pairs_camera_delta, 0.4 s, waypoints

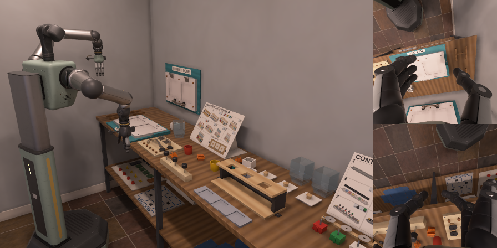R -360 146 1719, 0 95 33, -44 -29 85, 26, tips 0 -23 145, 23 98 133, 0 21 146, -23 100 132. L -687 -405 2284, 0 95 31, -28 -30 91, 76, tips 0 48 145, 23 -46 147, 0 -46 146, -23 -46 147. Base. Camera 1619, 0 -95 -32

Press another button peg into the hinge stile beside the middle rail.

R: position x=+0 y=+0 z=+1 grip=-1 thumb thumb_x=+0 thumb_y=+1 thumb_z=+0 index index_x=+0 index_y=+2 index_z=-1 middle middle_x=+0 middle_y=+0 middle_z=+0 ring ring_x=+0 ring_y=+2 ring_z=-3 | L: position x=+0 y=+0 z=+1 rotation rx=-0.1 ry=+0.0 rz=+0.0 grip=+1 thumb thumb_x=+0 thumb_y=+0 thumb_z=+0 index index_x=+0 index_y=+0 index_z=+0 middle middle_x=+0 middle_y=+0 middle_z=+0 ring ring_x=+0 ring_y=+0 ring_z=+0 | base forward=+101 left=+34 turn_left=+4.1
